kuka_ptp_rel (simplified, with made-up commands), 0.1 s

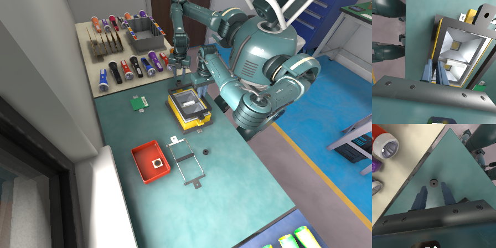R joints 101 63 -105 135 -91 83 -163, 321 -224 50, 0 -1 -100, -81 58 0, 35. L joints 99 17 -90 118 99 -89 10, 313 5 108, 0 0 -100, 100 -1 0, 11. Torso joints 247. Base. Camera 677 506 690, -30 -52 -80, -90 44 5

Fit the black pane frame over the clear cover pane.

L: PTP_REL {A1 -0.45, A2 -0.03, A3 -0.43, A4 0.12, A5 -0.64, A6 0.31, A7 0.10}
L: GRIP(0.0)
